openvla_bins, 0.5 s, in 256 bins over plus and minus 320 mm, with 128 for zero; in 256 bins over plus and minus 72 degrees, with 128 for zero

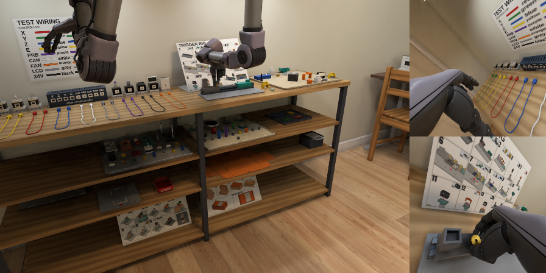R 58 -293 1497, 3 92 39, 21 -39 90, 19, tips 14 30 124, 22 65 125, 5 64 125, -11 40 61, -27 37 55. L -532 -319 1048, -21 91 35, 98 21 2, 96, tips 15 12 123, 26 -105 124, 5 -106 125, -16 -106 122, -40 -102 103. Base. Camera 1236, -5 -92 -39

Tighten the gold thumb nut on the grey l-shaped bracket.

128 128 129 132 215 165 11 128 128 128 128 128 128 128 128 128 128 129 127 128 128 127 128 128 128 128 128 128 255 128 128 128 128 128 128 128 128 128 128 128 128 128 128 128 128 128 128
